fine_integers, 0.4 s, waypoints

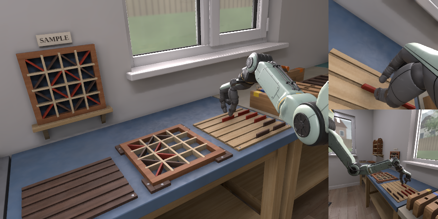R 432 -589 48, 7 -3 -100, 69 -72 7, 5, tips 20 39 148, 21 73 150, 8 53 89, -13 49 79. Base. Camera 319 378 449, 36 -86 -37, -93 -36 -9
43198,-58893,4835,28629,11432,792,477,1977,3913,14814,2130,7348,14993,835,5253,8901,-1323,4871,7925,0,0,0

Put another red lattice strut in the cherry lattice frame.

42878,-59231,4283,28602,11500,673,511,2021,3951,14817,2132,7291,14989,833,5267,8859,-1321,4871,7936,-1,1,3
